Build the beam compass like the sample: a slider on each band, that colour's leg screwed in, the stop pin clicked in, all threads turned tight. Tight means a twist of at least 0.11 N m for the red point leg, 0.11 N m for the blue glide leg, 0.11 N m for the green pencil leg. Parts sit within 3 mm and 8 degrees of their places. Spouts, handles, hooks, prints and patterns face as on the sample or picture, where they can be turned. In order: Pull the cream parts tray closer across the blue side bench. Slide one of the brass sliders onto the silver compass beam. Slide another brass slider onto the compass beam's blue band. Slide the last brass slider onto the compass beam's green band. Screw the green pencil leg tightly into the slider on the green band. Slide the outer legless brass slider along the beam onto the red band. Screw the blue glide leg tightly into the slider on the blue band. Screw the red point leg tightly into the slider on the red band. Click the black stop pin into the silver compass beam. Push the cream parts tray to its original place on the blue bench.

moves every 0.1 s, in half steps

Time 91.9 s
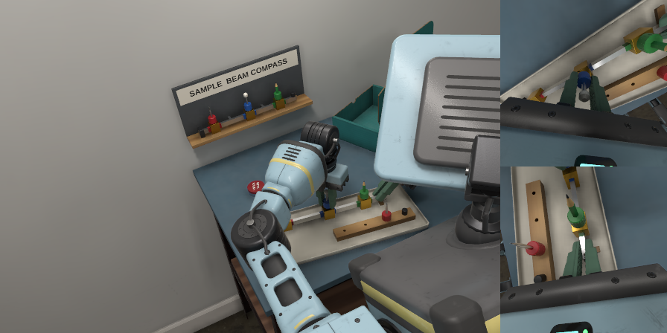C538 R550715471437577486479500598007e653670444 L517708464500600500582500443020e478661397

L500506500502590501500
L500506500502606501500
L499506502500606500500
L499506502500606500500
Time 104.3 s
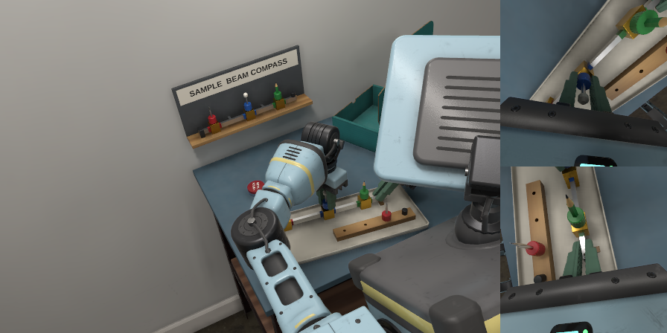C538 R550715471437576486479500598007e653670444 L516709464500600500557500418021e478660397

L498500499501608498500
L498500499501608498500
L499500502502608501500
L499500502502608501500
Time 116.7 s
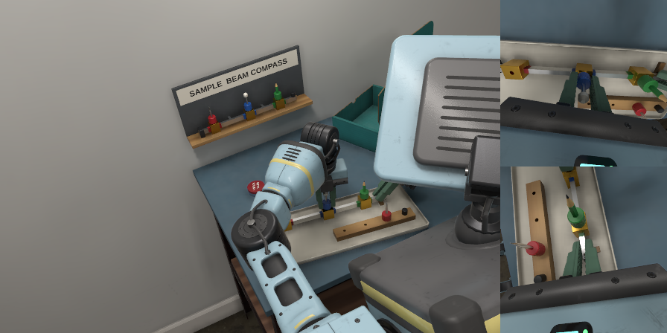C538 R550715471437577486479500598007e653670444 L516709464500600500600500495021e478661397

L502500501503606500500
L500500500503606500500
L500500500501608498500
L500500500501608498500
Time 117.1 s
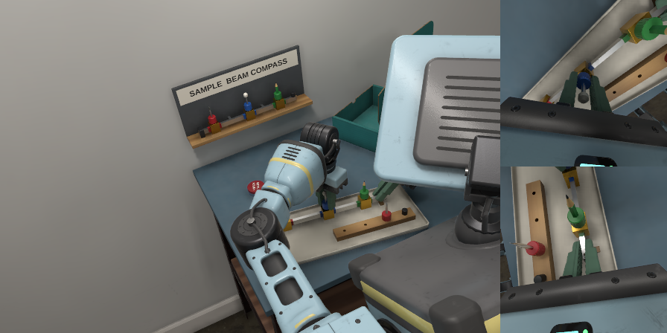C538 R550715471437576486479500598007e653670444 L516709464500600500565500424021e478659397

L502500501503606500500
L500500500503606500500
L500500500501608498500
L500500500500608500500
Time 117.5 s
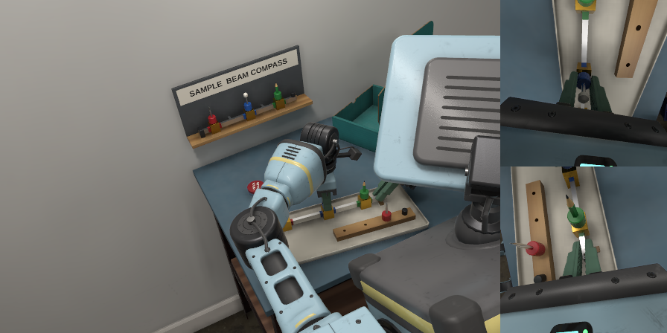C538 R550715471437577487479500598007e653670444 L516709464500600500491500400021e478659397

L502500501502610501500
L500500500503608500500
L500500500501608498500
L500500500500606500500
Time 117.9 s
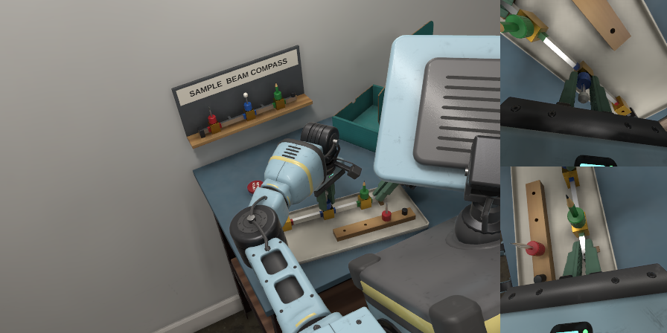C538 R550715471437577487479500598007e653670444 L516709464500600500420500439021e478658397

L502500501500606500500
L502500501501606498500
L502500501501602498500
L500500500503564500500
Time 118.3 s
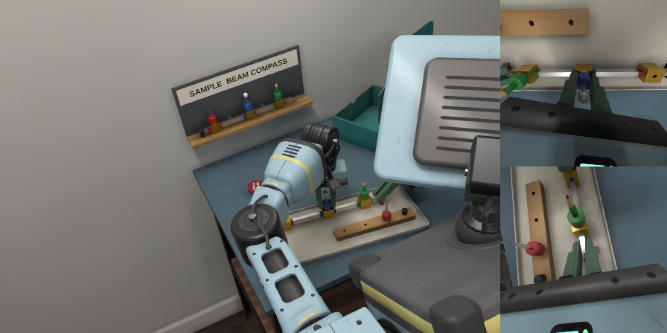C538 R550715471437577487479500598007e653670444 L516709464500600499401500513021e478657397

hold
L500500500500502500500
hold
hold
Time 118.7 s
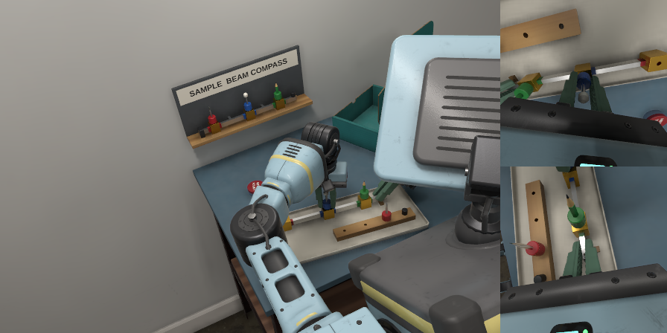C538 R550715471437577487479500598007e653670444 L516709464499600500403499522021e478657397

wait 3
L500502500
hold
hold
L500502500500518500500
L500502500500532500500
L500502500500524500500
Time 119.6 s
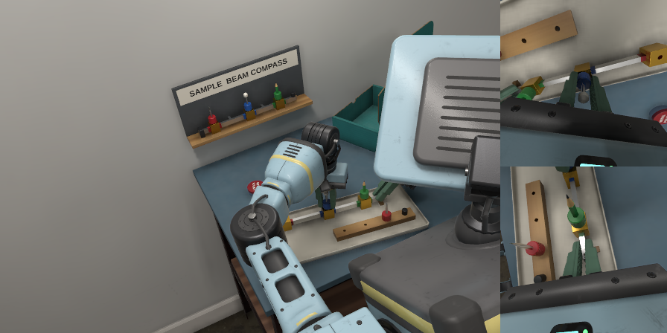C538 R550715471437577487479500598007e653670444 L516709464499600500406499534021e478657397

hold
hold
L500502500498456499508
L500502500498410499500
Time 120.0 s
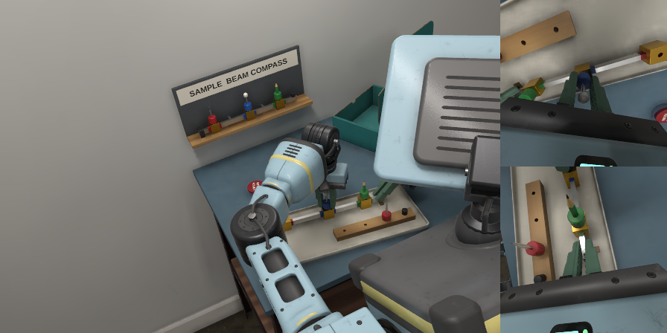C538 R550715471437577487479500598007e653670444 L516709464500600500403500525026e478657397

L500500500498392499500
L500498500500392500500
L500500500500394500500
L500500500498392499500
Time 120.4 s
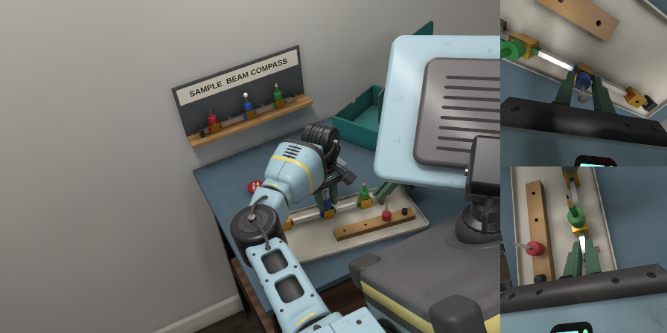C538 R550715471437577487479500598007e653670444 L516710464500600500415500447029e478658397

L500500500498392499500
L500500500498392499500
L500500500498392499500
L500500500497390500500
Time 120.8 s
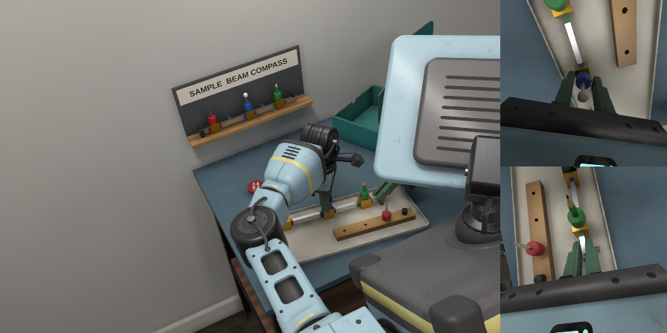C538 R550715471437577487479500598007e653670444 L516710464501600500480500402029e477658397

L500500500497392500500
L500500500499392502500
L498500499500392500500
L500500500498392499500
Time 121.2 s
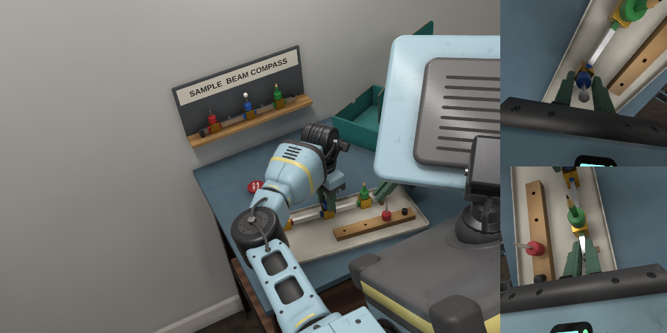C538 R550715471437577487479500598007e653670444 L516710464500600500558500418029e478659397

L500500500498392499500e501514498
L500500500499406502490
L500500500500478500500
L500500500500556500500
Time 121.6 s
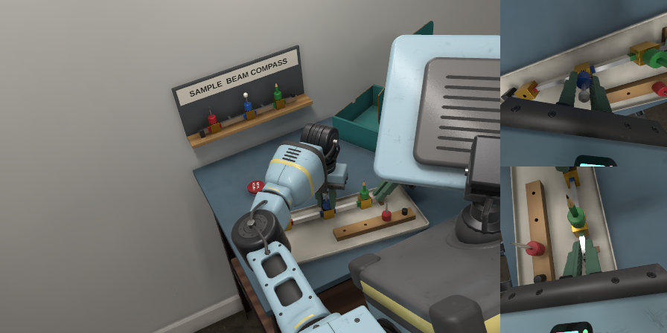C538 R550715471437577487479500598007e653670444 L516709464500600500592500460022e478661397

L500500500500594500500
L500500500503600500500
L500500500503600500497
L500500500500598500500
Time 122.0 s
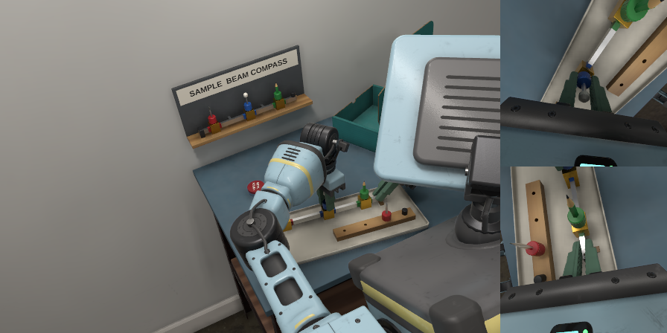C538 R550715471437577487479500598007e653670444 L516710464500600500543500409021e478660397

L500500500500598500500
L500500500503598500500
L500500500503600500500
L500500500500600500500
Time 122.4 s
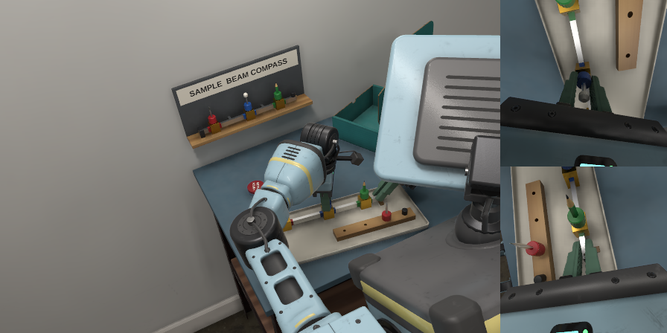C538 R550715471437577487479500598007e653670444 L516710464500600500470500405021e478659397

L500500500500600500500
L500500500501592498500
L500500500501558498500
hold
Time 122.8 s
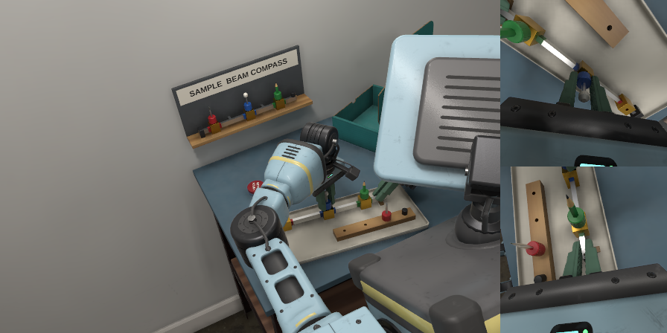C538 R550715470437577487479500598007e653670444 L516710464500600500421500439022e478658397

hold
hold
L498500499500520500500
L498500499502534501500
